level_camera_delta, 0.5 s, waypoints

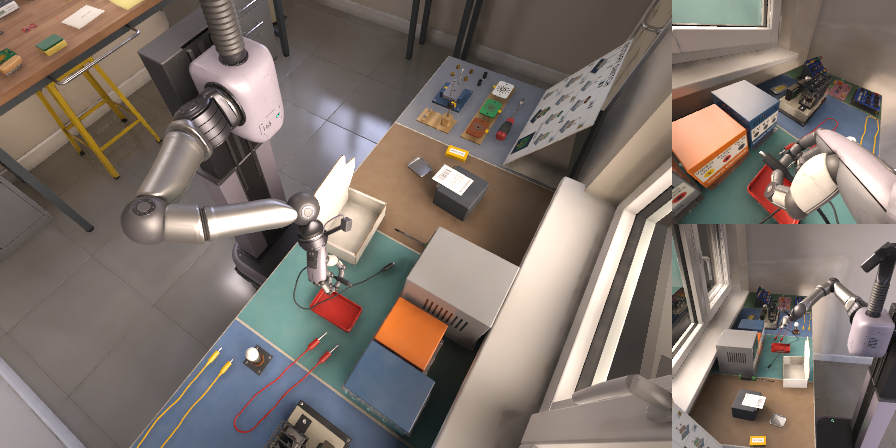R -24 822 334, 57 82 -3, -38 23 -90, 2, tips 16 28 91, 15 48 91, 6 38 53, -8 37 46. Base. Camera 1003, -4 86 51, 100 4 0

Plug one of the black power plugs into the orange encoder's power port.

R524620451505502502498t501510496i502491495m500500500r500500500 B500500500
